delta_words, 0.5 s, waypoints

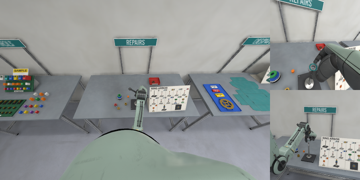R 23 728 547, -34 91 26, 56 -2 83, 21, tips 20 28 149, 20 81 150, 8 54 76, -14 52 67. Base. Head -18 51. Camera 954, 0 78 63, 100 0 0

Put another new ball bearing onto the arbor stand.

R down 109 near 1 close 15t501513498i501487497m500500499r500500500 B500500500
